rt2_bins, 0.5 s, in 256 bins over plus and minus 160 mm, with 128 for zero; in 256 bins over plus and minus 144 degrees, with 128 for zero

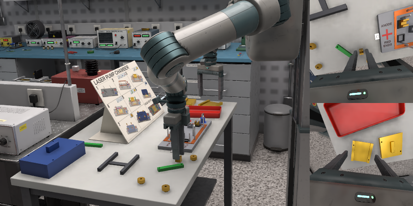R 285 -434 56, 0 0 -100, 86 -52 0, 108. L 382 236 31, 0 0 -100, -30 -96 0, 32. Base. Camera 223 1533 633, 17 -94 -29, -99 -16 -5

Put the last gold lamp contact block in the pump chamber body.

0 128 128 128 128 128 128 39 128 128 124 128 128 128 191 128 128 128
